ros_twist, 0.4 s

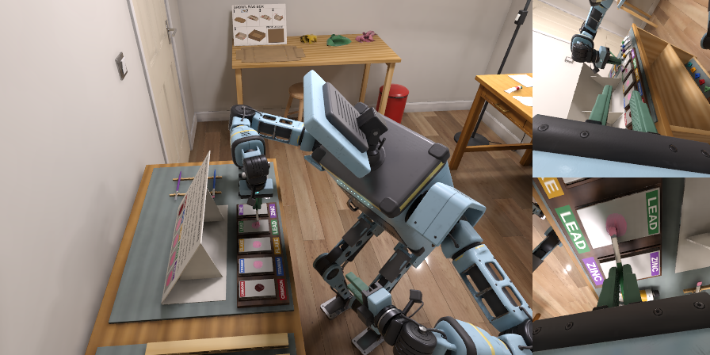R 407 -244 86, -9 -16 -98, 87 -49 0, 8. L 416 231 193, -13 -97 -21, -12 22 -97, 28. Base. Camera 888 565 972, -42 -65 -63, -83 55 -1

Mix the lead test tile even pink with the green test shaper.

right_twist: {linear: {x: 0.026, y: -0.021, z: -0.001}, angular: {x: 0.00, y: 0.00, z: 0.00}}
right_gripper: {position: 0.005}
left_twist: {linear: {x: 0.000, y: 0.000, z: 0.000}, angular: {x: 0.00, y: 0.00, z: 0.00}}
left_gripper: {position: 0.028}
cmd_vel: {linear: {x: 0.000, y: 0.000}, angular: {z: 0.000}}
